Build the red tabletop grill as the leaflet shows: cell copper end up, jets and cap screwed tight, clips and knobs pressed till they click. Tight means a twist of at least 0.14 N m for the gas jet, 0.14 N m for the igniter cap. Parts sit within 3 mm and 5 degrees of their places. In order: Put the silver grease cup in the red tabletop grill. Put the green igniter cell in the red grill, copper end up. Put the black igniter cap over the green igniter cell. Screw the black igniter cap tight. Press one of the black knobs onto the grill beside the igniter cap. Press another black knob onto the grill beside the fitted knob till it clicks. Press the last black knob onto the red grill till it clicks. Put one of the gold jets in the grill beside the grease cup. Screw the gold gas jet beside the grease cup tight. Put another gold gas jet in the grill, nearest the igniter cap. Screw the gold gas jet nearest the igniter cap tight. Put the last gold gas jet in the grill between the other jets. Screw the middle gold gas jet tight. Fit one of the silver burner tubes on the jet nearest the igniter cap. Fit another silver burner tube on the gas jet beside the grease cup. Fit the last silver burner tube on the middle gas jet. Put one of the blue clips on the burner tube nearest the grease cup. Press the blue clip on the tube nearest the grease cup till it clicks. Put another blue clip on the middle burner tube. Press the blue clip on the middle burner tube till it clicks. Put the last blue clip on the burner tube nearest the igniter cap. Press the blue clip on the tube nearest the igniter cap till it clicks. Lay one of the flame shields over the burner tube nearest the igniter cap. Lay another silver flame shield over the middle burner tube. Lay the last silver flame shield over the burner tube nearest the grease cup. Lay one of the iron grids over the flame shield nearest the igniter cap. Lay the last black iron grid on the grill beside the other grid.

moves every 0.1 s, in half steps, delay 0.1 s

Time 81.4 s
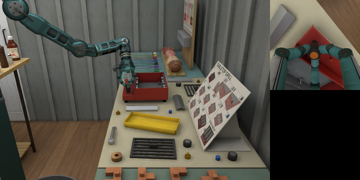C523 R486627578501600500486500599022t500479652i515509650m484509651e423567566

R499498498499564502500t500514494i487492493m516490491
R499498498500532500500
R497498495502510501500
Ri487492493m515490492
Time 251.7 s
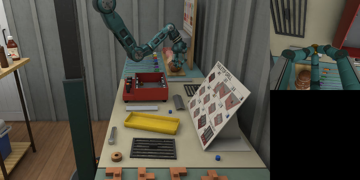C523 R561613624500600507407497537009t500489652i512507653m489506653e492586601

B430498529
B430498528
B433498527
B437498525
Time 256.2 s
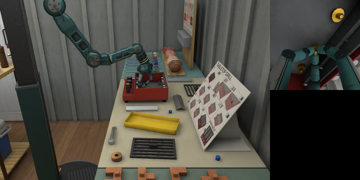C523 R509639602483599502401483502009t500489652i512507653m489507653e439587583

hold
R500514500
hold
hold
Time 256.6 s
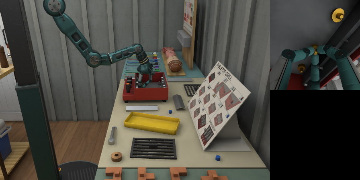C523 R509639602483598502402483502009t500489652i512507653m489507653e439587583

R500514502
R498514502
R496514502
R494514500
hold
R494514498
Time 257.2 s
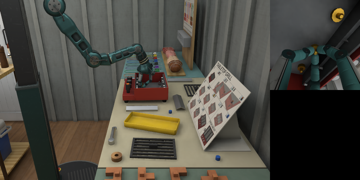C523 R509639602483599502401483502009t500489651i512507653m489507653e439587583

R496514496
R498514496
R500514496
R500514498
R500514500
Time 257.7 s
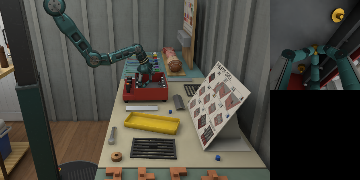C523 R509639602483599502401483502009t500489651i512507653m489507653e439587583

hold
R498514500
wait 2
R498508500
R498502500
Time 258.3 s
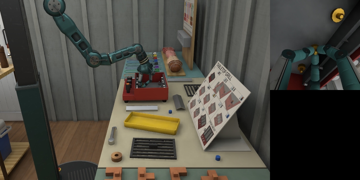C523 R509639602483598502402483502009t500489651i512507653m489507653e439587583

R498496500
R498490500
hold
hold
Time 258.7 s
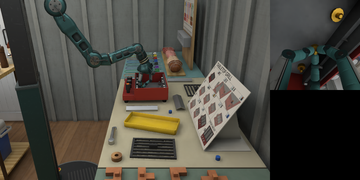C523 R509639602482598502402482502009t500489652i512507653m489506653e439587583

hold
hold
R500508500502500500500
R500514500
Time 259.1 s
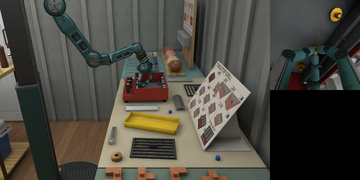C523 R508638602482598502402482502009t500489652i512507653m489506653e439587583

R498516498
R500510498
R500506500
hold
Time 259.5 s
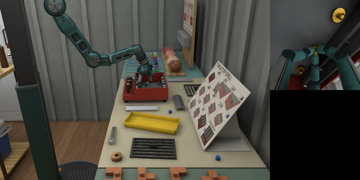C523 R508641602483598503402483502009t500490651i512507653m489507653e438588582

hold
Rt500524484i467481472m533481471
Rt500513493i479488486m521488485
Rt500499499i495497496m504498496
Rt500494501i502501499m498501499
Rt500494502m497502499
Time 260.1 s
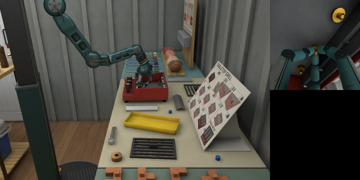C523 R508641602483598503402483502009t500489651i512507653m488507653e438588582

Rt500493503
R500494500t500493503
R500484500t500493502
R502472500t500498500m501500500
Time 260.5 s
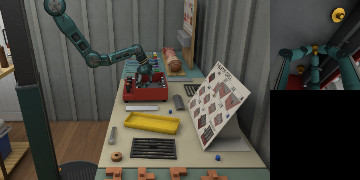C523 R508640602483598503402483502017t500483653i514508652m486508652e438588582

R502466500t500502499
R500472500
R498486500t500502500
R500496500
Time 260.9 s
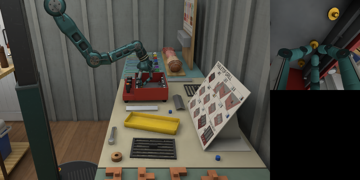C523 R508634602483598503402483502016t500484652i514508652m486508652e439587583

R500500500
hold
R506502500500510498500t500494500i505503500m495503500
R516502500500526494500t500489500i510506500m490506500
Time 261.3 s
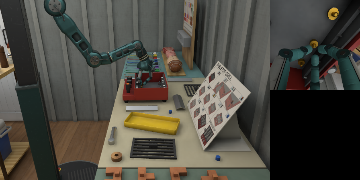C523 R509634602483599503402483504018t500483653i515509652m486508652e439587583

R528502500498542490500t500484500i514508500m486508500
R536502502498554486500t500483500i516509500m484509500
R540504504496562484500t500482499i516509500m483510500
R542504502496564482500t500482500i516509500m483510500
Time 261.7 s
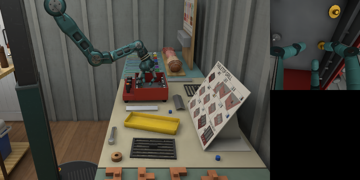C523 R515635602492599506406490534052t500465653i529517652m471517652e441586584

R542504502496562482500t500482500i516509500m483510500
R540504502496560484500t500485500i515509500m486508500
R536504502498554486500i510506500
R530502502498548486500m495503500
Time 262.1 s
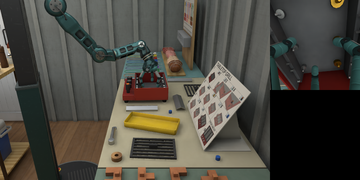C523 R524636603506600504430501571095t500444652i548528652m452528653e446582589

R524502502498538490500
R518502502498528492500
R512500502498520494500
hold
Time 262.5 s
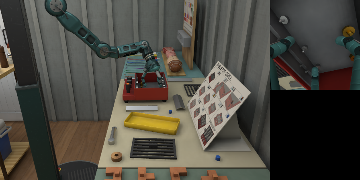C523 R529636603514599500452507587101t500442652i551529652m449529653e451576593

hold
hold
R486516514
R474530526502500502500
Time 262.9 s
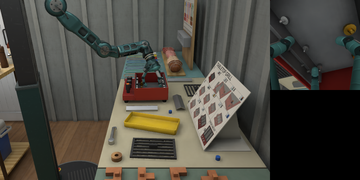C523 R528637604514599499453507588101t500442652i551529652m449529653e451576594

R474528512
R484516488
R494508476
R498506472
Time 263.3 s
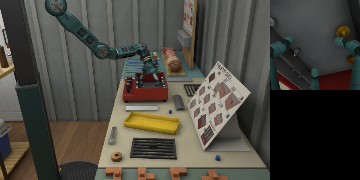C523 R525641605514599501453506588099t500442652i548528652m449529653e449578593

R496506470i505503500
R492506470i507504500
R482506468i508505500
R478506468i510506500
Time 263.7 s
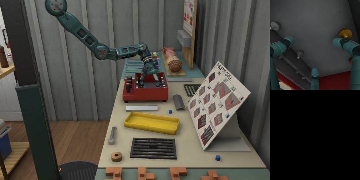C523 R525640602514599501454506589096t500442652i544526653m449529653e448579592

R490500470i513508500
R510488482i515509499
R526478510i512507499
R530480538i500500499
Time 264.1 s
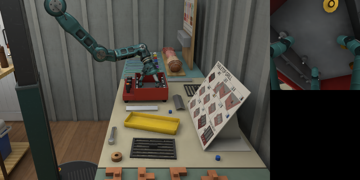C523 R526638598513599500453506588105t500441652i556533652m449529653e449580590

R511500550i495497500
R484520542
R476524516
R482516490
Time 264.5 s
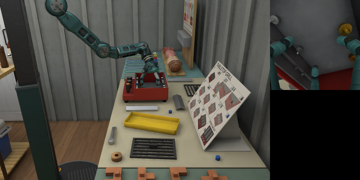C523 R526640606513599500453506588102t500442652i552530652m449529653e450577594

R494508478
R498506474
R500506474
R496506474i506504500
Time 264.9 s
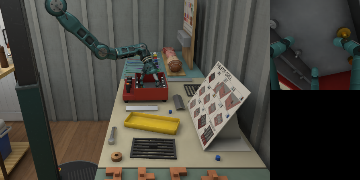C523 R525641604514599501453506588097t500441652i546527652m449529653e448579593

R492506472i507504500
R486506470i509505500
R480508474i511506500
R478508482i513507500
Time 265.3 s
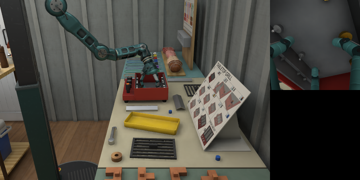C523 R525640600514599500454506589096t500441652i544526653m449529653e448580591

R494498484i514508499
R512486486i515509499
R528476512i512507498
R530478536i501500500
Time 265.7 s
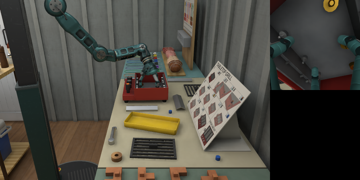C523 R525639597513599500453506588106t500441652i557533652m449529653e447581589

R508500548i494497500
R484522542i493496501
R476526516
R484516490
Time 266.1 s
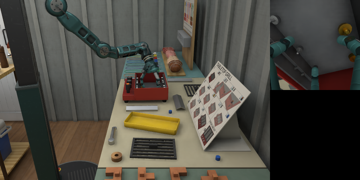C523 R526640606513599500453506588103t500442652i553531652m449529653e450577594

R494508478i499499500
R498508474
R498506474i504502500
R496506476i507504500
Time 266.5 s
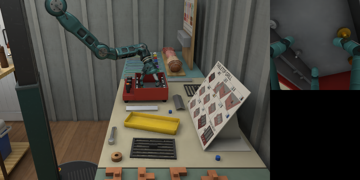C523 R525641604514599501453506588097t500441652i546527652m449529653e449579593

R492506472i508504500
R486506472i509505500
R480506474i510506499
R478508480i513507499
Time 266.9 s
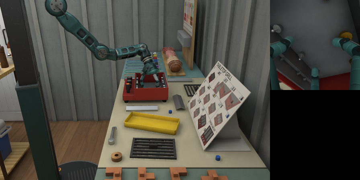C523 R525640601514599500454506589096t500441652i544525653m449529653e448579591

R494498482i514508499
R512486484i516509499
R524476498i514508499
R528476516i501500500
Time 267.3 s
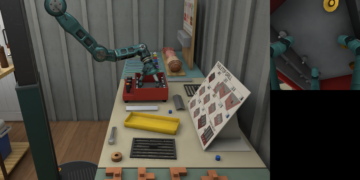C523 R525639597513599500453506588106t500441652i557533652m449529653e447581589

R522486528i494497501
R514494530i492496501
R506500520
hold
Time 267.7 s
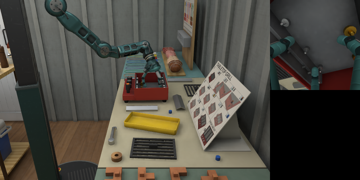C523 R529636602513599500453506588103t500441652i553531653m449529653e452576592

hold
R500498500
R498502502
R484514516
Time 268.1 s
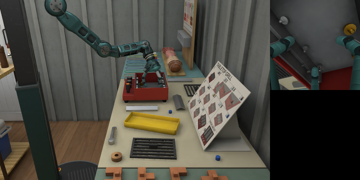C523 R529636603513599500453506588102t500441652i552530653m449529653e452576593

R470526526
R472526510
R484516488
R496508476
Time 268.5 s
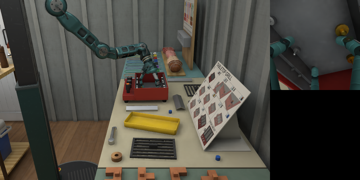C523 R525640606514599500453506588101t500441652i551529653m449529653e449578594

R500508470498498500500
R498506466
R492504470i507504499
R482506472i508505499
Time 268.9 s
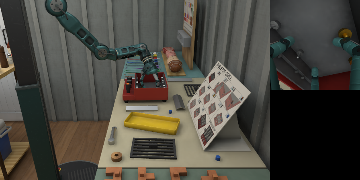C523 R525640602514599500453507588096t500441652i545526653m449529653e448580591

R478506478i510506499
R492496482i512507499
R512484484i514508499
R528476510
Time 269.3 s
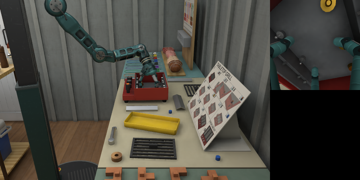C523 R524640597514599500452507588101t500441652i551529652m449529653e445582589

R530480534i501500500
R508500548i496498501
R484520544i495497501
R476524518
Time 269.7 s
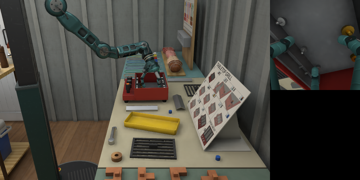C523 R527638604514599500452507587103t500441652i554531652m449529653e450577593

R484516490
R494508478
R498508472498500502500
R500508470
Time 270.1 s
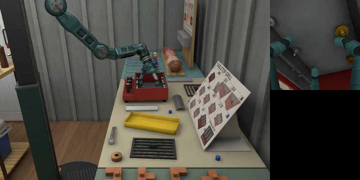C523 R525640605515599501453506588098t500441652i547527652m449529653e448579593

R498506472i506504500
R492504474i508505500
R484506478i509505500
R480506484i511506500
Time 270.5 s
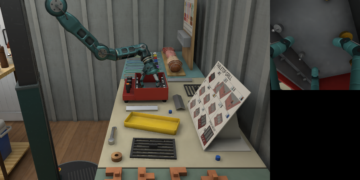C523 R525640601514599500453507588097t500441652i545526653m449529653e448579591

R480504490i512507499
R496494486i514508499
R512484486i516509499
R528476510i513508499
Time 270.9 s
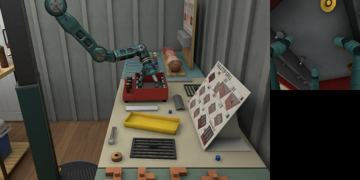C523 R524639597514599500452507588104t500441652i555532652m449529653e446581589

R530478534i499499500
R508500548i493496500
R484522544
R476526518
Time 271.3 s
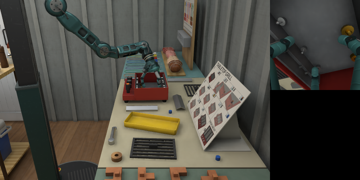C523 R526639605513599499452507588103t500441652i553531652m449529653e450577594

R484514490
R494506476
R498506474
R500506472i504502501
